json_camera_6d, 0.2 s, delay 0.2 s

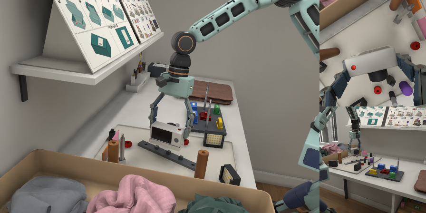R 31 75 889, -14 95 28, -90 -24 36, 107. Base. Camera 530, 9 -92 -38
{"arm": {"position": [0.031, 0.075, 0.889], "rotation": [-0.409, 0.204, -0.890, -0.902, -0.238, 0.360], "gripper": 0.107}, "base": [0.000, 0.000, 0.000]}

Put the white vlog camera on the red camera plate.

{"arm": {"position": [0.073, 0.037, 0.970], "rotation": [-0.641, 0.129, -0.756, -0.749, -0.316, 0.582], "gripper": 0.096}, "base": [0.000, 0.000, 0.000]}
